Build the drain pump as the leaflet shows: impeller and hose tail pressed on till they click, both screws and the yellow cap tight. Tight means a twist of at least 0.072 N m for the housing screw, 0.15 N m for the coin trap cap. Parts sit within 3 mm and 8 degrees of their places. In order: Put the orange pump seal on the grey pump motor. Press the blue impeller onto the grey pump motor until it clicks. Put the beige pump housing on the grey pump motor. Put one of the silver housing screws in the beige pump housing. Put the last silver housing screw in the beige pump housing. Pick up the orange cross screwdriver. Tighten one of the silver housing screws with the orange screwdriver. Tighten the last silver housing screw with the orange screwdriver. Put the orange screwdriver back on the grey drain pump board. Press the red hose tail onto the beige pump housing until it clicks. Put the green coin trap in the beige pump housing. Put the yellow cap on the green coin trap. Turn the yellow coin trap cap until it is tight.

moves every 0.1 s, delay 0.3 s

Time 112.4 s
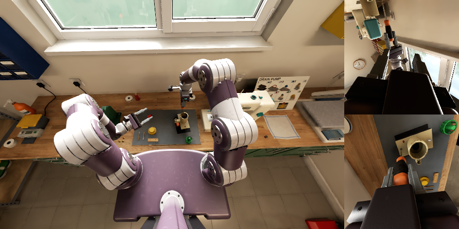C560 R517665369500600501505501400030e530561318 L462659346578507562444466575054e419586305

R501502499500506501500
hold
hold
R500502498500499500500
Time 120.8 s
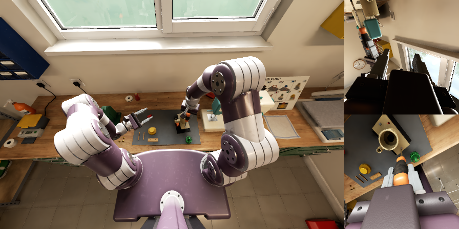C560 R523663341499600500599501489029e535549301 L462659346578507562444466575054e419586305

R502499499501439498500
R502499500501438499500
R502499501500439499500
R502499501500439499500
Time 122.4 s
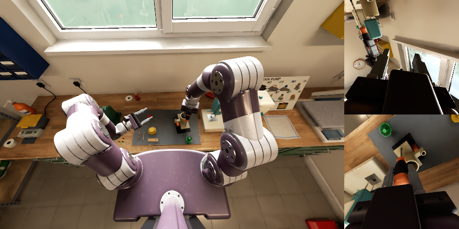C560 R524663342501600500403501526029e534549302 L462659346578507562444466575054e419586305

R500500499
R499500499
R499503499
R500505499
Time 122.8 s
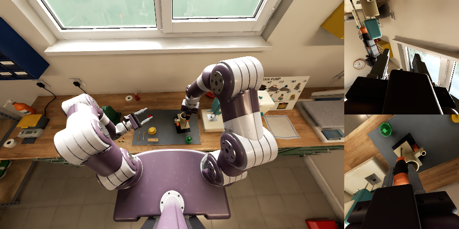C560 R524663342501600500403501526029e534549302 L462659346578507562444466575054e419586305

R501504499
hold
hold
R501502499500514501500
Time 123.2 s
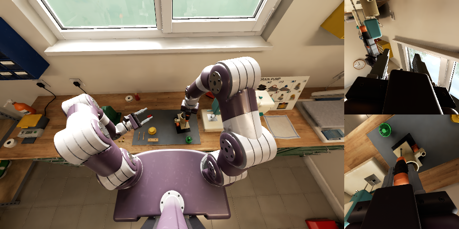C560 R523664343501600500403501526029e534550303 L462659346578507562444466575054e419586306

R501502498500531501500
R502502498500546501500
R502502498500556501500
R502502497500561501500
R502502497500561501500
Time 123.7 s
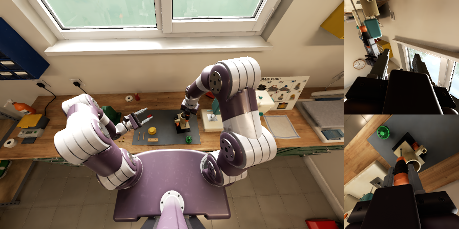C560 R523664343501600500415501552029e534550303 L462659346578507562444466575054e419586306

R501502497499562502500
R501502497499563502500
R501502496499563501500
R500502496499562501500
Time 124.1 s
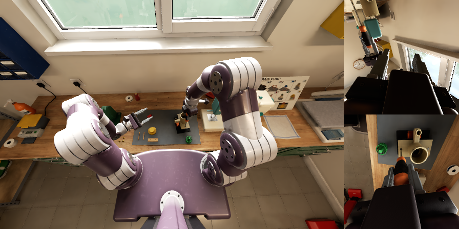C560 R524664342500600500484500599029e534550303 L462659346578507562444466575054e419586306

R500502497499561501500
R499502497499562502500
R499502497499562502500
R499502498499562502500
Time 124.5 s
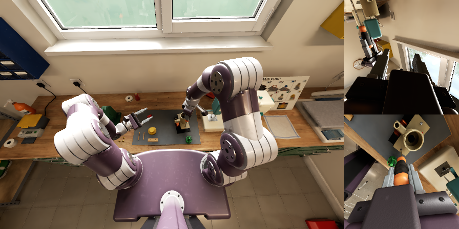C560 R524664341500600500567499574029e534550303 L462659346578507562444466575054e419586306

R499502498500562502500
R499502499500563502500
R499502499500562502500
R499502500500562502500
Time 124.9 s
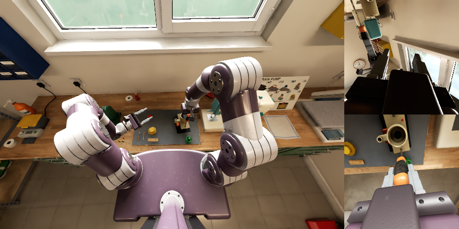C560 R523664341500600500600500495029e534550303 L462659346578507562444466575054e419586306

R499502500500562502500
R500502500500562502500
R501502500500562502500
R501502500500559502500
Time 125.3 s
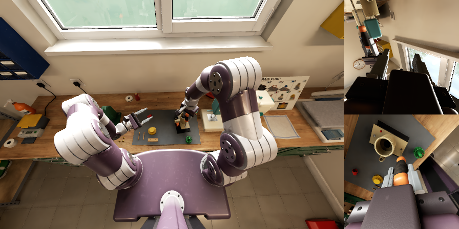C560 R523664341501600500559500419029e533550303 L462659346578507562444466575054e419586306

R501502500500538501500
hold
hold
hold
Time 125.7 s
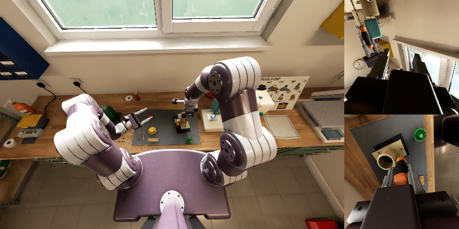C560 R523664342501600500480500402029e533550303 L462659346578507562444466575054e419586306

R501498499500498501500
R501494499500493500500
R500493498500484500500
R500496497500474500500
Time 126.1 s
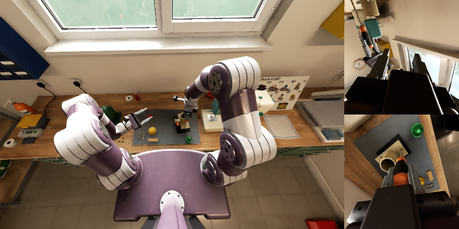C560 R523664342500600500476500403029e534550303 L462659346578507562444466575054e419586305

R501498497500460500500
R501499498500447499500
R501499498501440499500
R501500498501439499500
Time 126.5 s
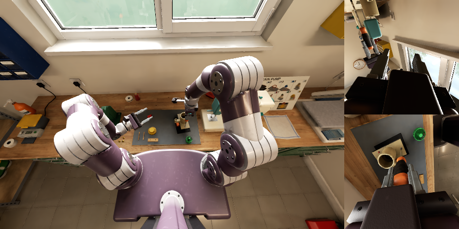C560 R522663341500600500513500401029e534549302 L462659346578507562444466575054e419586305

R502499497500439499500
R502499497500439499500
R503499498500438499500
R503500499500439499500
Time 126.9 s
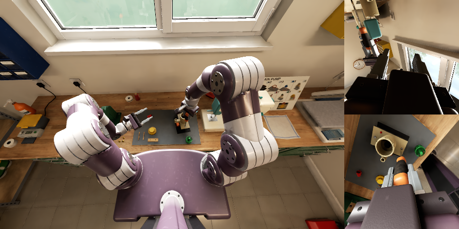C560 R523663341500600500584500447029e534549301 L462659346578507562444466575054e419586305

R502500499501439499500
R502499500501439499500
R502499500501438499500
R502499500500439499500
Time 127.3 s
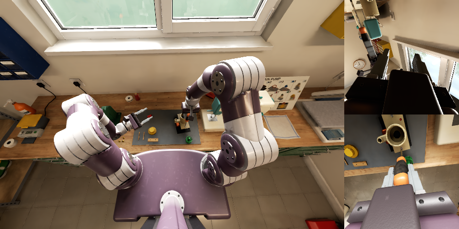C560 R523663341499600500595501532029e534549302 L462659346578507562444466575054e419586305

R502499500501438499500
R501499501501438499500
R501500501501439499500
R500499501501439499500
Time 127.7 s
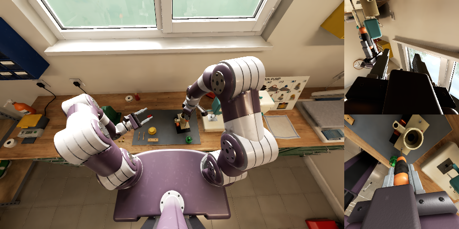C560 R524663341499600499535501594029e535549302 L462659346578507562444466575054e419586305

R500499501501439499500
R499499501501439499500
R499500500501439499500
R499500500500442499500
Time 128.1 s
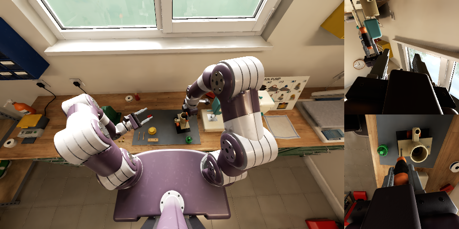C560 R524663342500600500449500586029e534549302 L462659346578507562444466575054e419586305

R500503499500463499500
R501505499500489500500
R501504498500512501500
R501502498500529501500
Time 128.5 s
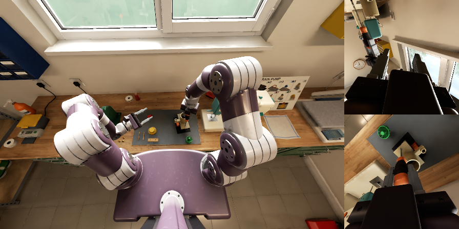C560 R523664343501600499404501528029e534550303 L462659346578507562444466575054e419586305

R502502498500545501500
R502502498500557501500
R502502497500562501500
R501502497500562501500
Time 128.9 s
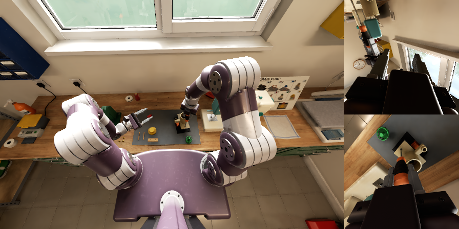C560 R524665343501600500420501560029e534550304 L462659346578507562444466575054e419587306

R501502497500562502500
R501502497499562502500
R501502497499563502500
R500502497499563502500
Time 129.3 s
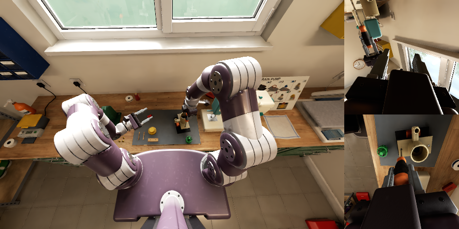C560 R524664342500600500495500600029e534550303 L462659346578507562444466575054e419586306

R499502497499563501500
R499502497499562502500
R499502498499562502500
R499502498499563502500
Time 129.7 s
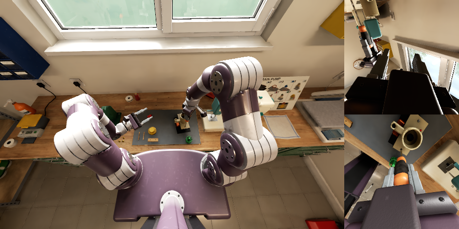C560 R524665341501600500574499567029e534550303 L462659346578507562444466575054e419586306

R499502498500563502500
R499502498500563502500
R499502499500562502500
R499502500500562502500
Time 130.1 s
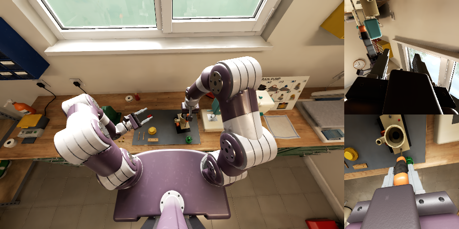C560 R523665341501600500599499484029e534550303 L462659346578507562444466575054e419586306

R499502500500563502500
R500502501500563502500
R501502501500562502500
R501502501500558502500
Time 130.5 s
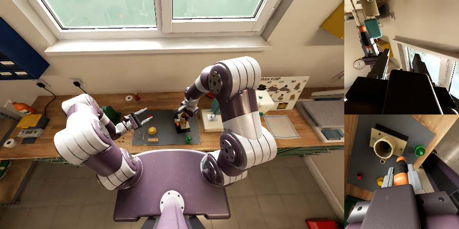C560 R523665341501600500549500413029e533550303 L462659346578507562444466575054e419586306

R501502500501537501500
R501502499501515501500
hold
hold
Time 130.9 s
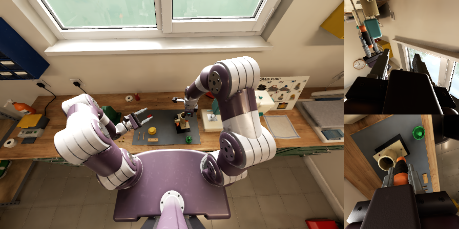C560 R523665342501600500477500403029e533550304 L462659346578507562444466575054e419586306

R500498499500498500500
R500494499500494500500
R500493499500485500500
R501496498500474500500
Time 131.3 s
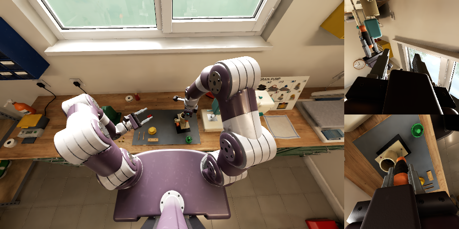C560 R523664342500600500476500403029e533550303 L462659346578507562444466575054e419586305

R501499497500459500500
R501499497500447499500
R501499497501440499500
R502499497500439499500
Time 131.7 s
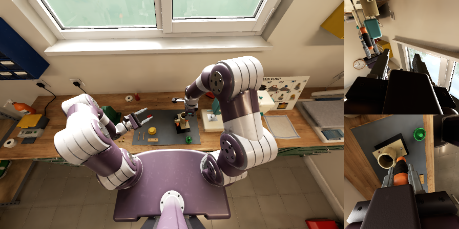C560 R522663342500600500513500401029e534549302 L462659346578507562444466575054e419586305

R502499497500440499500
R502499498500439499500
R502500499501439499500
R502500499501439499500
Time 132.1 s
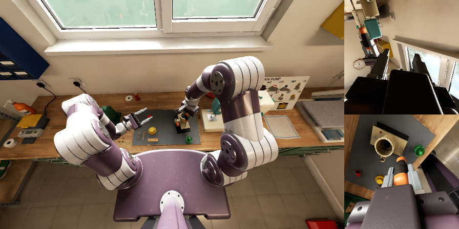C560 R523663341500600500585500447029e534549301 L462659346578507562444466575054e419586305

R502499499500438499500
R503499500500439499500
R503499500501439499500
R502500500501439499500
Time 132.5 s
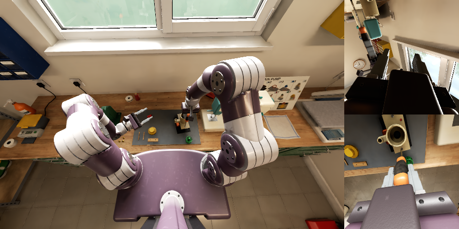C560 R523663341499600500595501532029e534549302 L462659346578507562444466575054e419586305

R501499500501438499500
R501499501501439499500
R501499501501439499500
R500500501501439499500
